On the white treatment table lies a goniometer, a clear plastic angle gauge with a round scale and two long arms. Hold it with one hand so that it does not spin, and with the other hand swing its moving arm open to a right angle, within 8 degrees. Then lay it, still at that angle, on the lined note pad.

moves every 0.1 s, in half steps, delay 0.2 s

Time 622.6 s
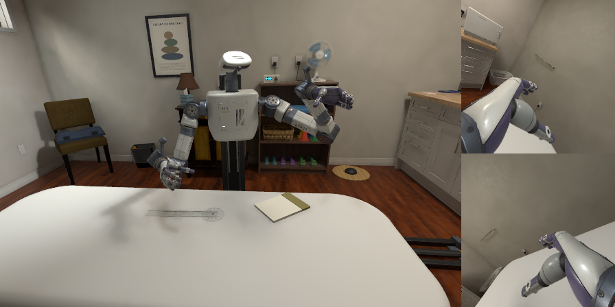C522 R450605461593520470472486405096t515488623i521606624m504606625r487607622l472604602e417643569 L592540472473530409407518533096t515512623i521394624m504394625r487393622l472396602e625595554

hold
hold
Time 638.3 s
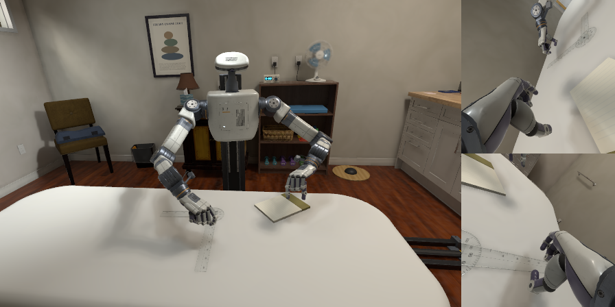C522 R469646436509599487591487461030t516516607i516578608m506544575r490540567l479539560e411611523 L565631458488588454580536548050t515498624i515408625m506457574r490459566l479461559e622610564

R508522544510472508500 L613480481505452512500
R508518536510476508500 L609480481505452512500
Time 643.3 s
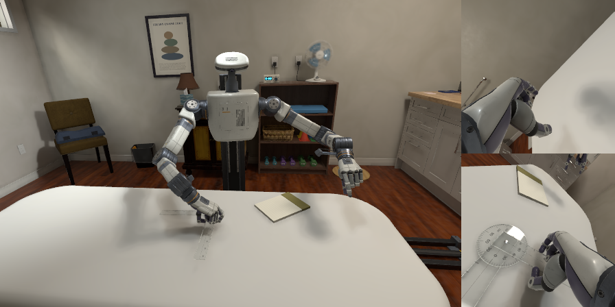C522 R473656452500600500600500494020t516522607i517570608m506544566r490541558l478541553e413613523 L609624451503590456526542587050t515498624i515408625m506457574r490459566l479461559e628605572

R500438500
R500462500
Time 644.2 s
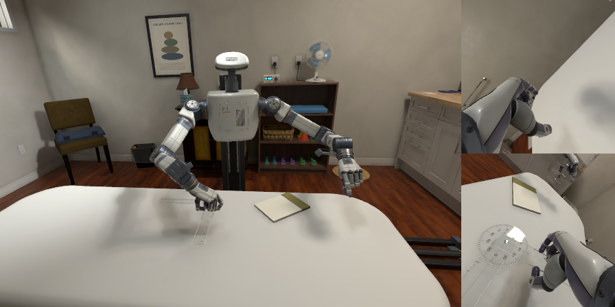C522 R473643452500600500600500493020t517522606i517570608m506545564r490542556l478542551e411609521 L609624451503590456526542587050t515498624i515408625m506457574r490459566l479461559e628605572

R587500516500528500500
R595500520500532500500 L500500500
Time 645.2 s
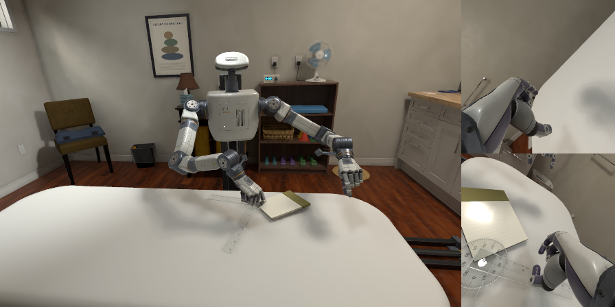C522 R520643461499600500583501444014t517525605i518565606m506545564r490542556l478542551e436617519 L609624451503590456526542587050t515498624i515408625m506457574r490459566l479461559e628605572

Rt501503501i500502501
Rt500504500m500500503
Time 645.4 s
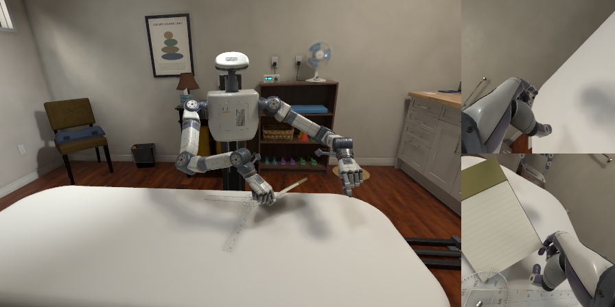C522 R530643463499600500576500435011t517528605i518563606m506544565r490542557l478541552e444617519 L609624451503590456526542587050t515498624i515408625m506457574r490459566l479461559e628605572

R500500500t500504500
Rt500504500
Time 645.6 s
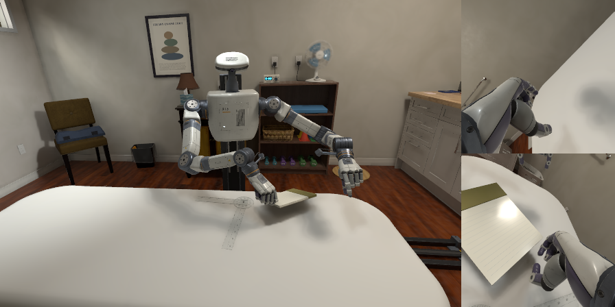C522 R531643463499600500574501433008t517529606i518562608m506544574r490540566l479539559e445618519 L609624451503590456526542587050t515498624i515408625m506457574r490459566l479461559e628605572

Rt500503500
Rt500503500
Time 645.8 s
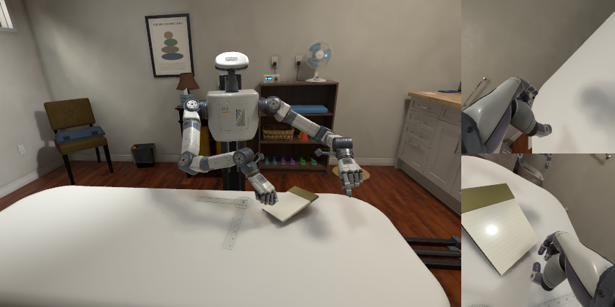C522 R531643463499600500574501433007t517532606i518565607m506544575r490540566l479539560e445618519 L609624451503590456526542587050t515498624i515408625m506457574r490459566l479461559e628605572

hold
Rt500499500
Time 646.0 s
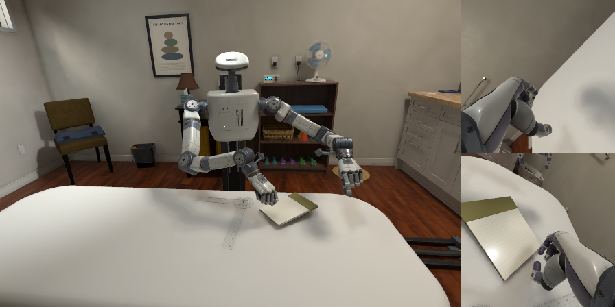C522 R531643463499600500575501433005t517534606i518565607m506543575r490540566l479539560e445618519 L609624451503590456526542587050t515498624i515408625m506457574r490459566l479461559e628605572

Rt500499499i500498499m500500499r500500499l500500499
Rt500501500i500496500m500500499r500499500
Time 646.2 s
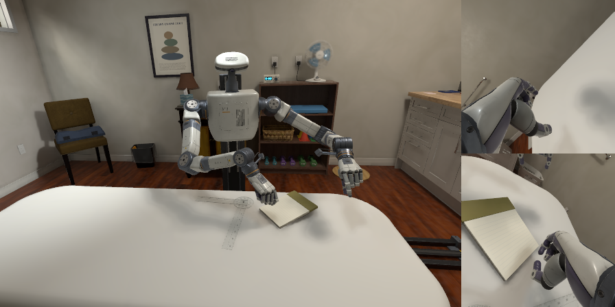C522 R531643463499600500575500433004t517535606i518565607m506543575r490540566l479539560e445618519 L609624451503590456526542587050t515498624i515408625m506457574r490459566l479461559e628605572

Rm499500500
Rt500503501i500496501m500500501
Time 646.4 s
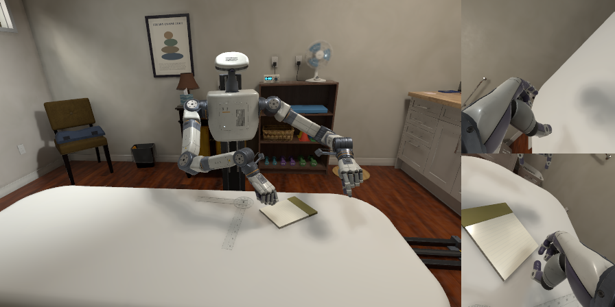C522 R531643463499600500575501433004t517534606i518565607m506543574r490540566l479539560e445618519 L609624451503590456526542587050t515498624i515408625m506457574r490459566l479461559e628605572

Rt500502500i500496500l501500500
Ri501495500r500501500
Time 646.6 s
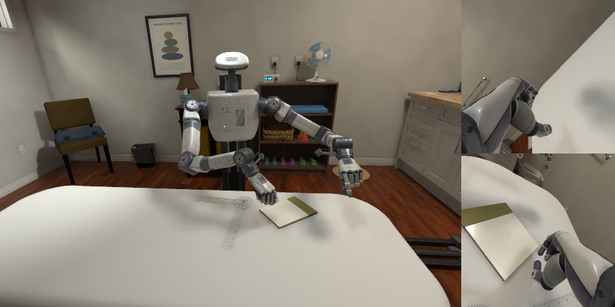C522 R531643463499600500575500433002t518535606i518562607m506543574r490540566l478539559e445618519 L609624451503590456526542587050t515498624i515408625m506457574r490459566l479461559e628605572

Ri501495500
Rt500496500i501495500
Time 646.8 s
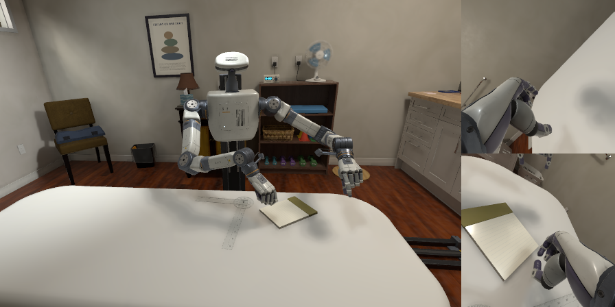C522 R531643463499600500575501433000t518537607i518560608m506543574r490540566l479539559e445618519 L609624451503590456526542587050t515498624i515408625m506457574r490459566l479461559e628605572

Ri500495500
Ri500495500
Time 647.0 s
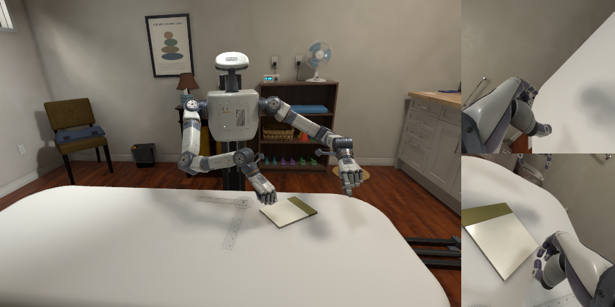C522 R531643463499600500575501433000t518537606i519557608m506543575r490540566l479539559e445618519 L609624451503590456526542587050t515498624i515408625m506457574r490459566l479461559e628605572

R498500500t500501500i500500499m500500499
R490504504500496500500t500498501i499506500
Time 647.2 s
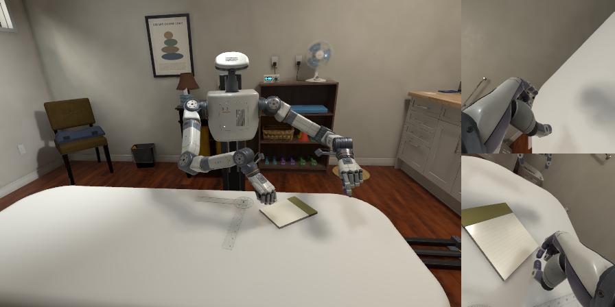C522 R531643463499600500575501433000t518535606i519554608m506543575r490540566l479539559e445618519 L609624451503590456526542587050t515498624i515408625m506457574r490459566l479461559e628605572

R482508509500490500500t499490502i498516501
R473512513500486500500t497484501i497522501
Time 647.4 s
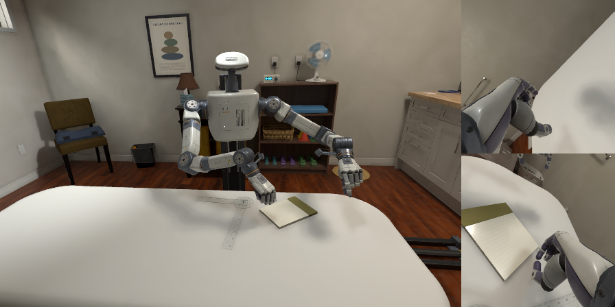C522 R531643463499600500575500433000t517534606i519552608m506543574r490540566l479539559e445618519 L609624451503590456526542587050t515498624i515408625m506457574r490459566l479461559e628605572

R465514513500484500500t497485500i498517500
R461516514502480500500t499491499i499511499m500500501
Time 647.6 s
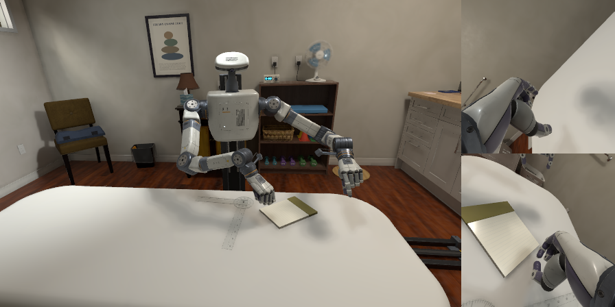C522 R529644464499600500577500436004t517532607i518559608m506543574r490540566l479539559e443618520 L609624451503590456526542587050t515498624i515408625m506457574r490459566l479461559e628605572

R461516516500480500500t500496499
R461518516500480498500t501498500
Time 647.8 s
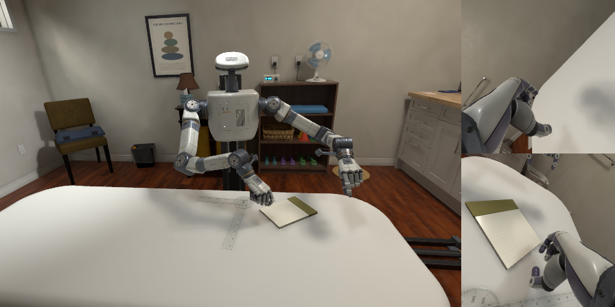C522 R526645465499600500580500440022t515520608i516573608m506543574r490540566l479539559e439619521 L609624451503590456526542587050t515498624i515408625m506457574r490459566l479461559e628605572

R461518516500480498500
R459516516502480500500
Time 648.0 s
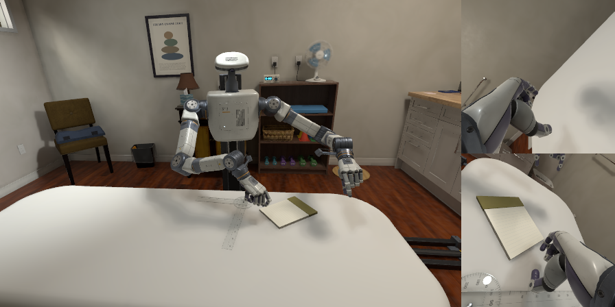C522 R522647467499600500585501447028t515517607i516577608m506543574r490540566l479539559e434620522 L609624451503590456526542587050t515498624i515408625m506457574r490459566l479461559e628605572

R459516516502478500500
R461516516500480500500
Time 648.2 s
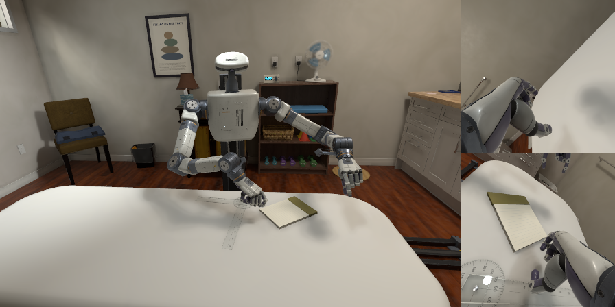C522 R517649469500600500588500453029t516516607i516577608m506543575r490540566l479539559e430621523 L609624451503590456526542587050t515498624i515408625m506457574r490459566l479461559e628605572

R463516514500482500500
R467514513500482500500
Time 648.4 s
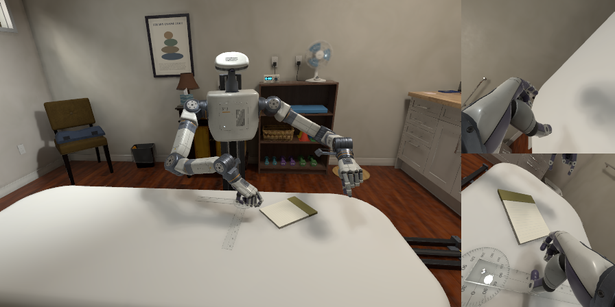C522 R513650471500600500592500461029t516516607i516577608m506543575r490540566l479539559e426621525 L609624451503590456526542587050t515498624i515408625m506457574r490459566l479461559e628605572

R472512511502484500500
R478510509502488500500
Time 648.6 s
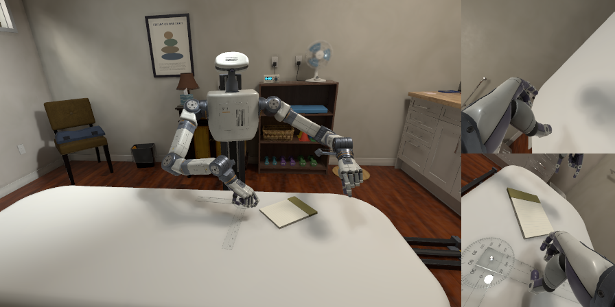C522 R509652472500600500594500467029t516516607i516577608m506543575r490540566l479539559e422621526 L609624451503590456526542587050t515498624i515408625m506457574r490459566l479461559e628605572

R484508507500492500500
R490506506500496500500
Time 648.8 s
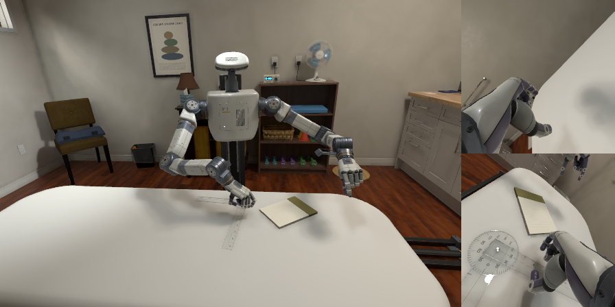C522 R506653474500600500596500473029t516516607i516577608m506543575r490540566l479539559e419621527 L609624451503590456526542587050t515498624i515408625m506457574r490459566l479461559e628605572

R496502502
hold
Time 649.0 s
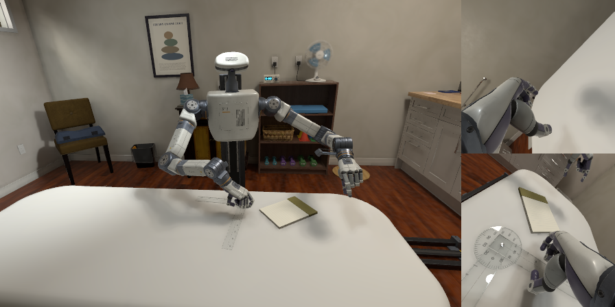C522 R504654474500600500597500476029t516516607i516577608m506543575r490540566l479539559e418621528 L609624451503590456526542587050t515498624i515408625m506457574r490459566l479461559e628605572

hold
R502502500
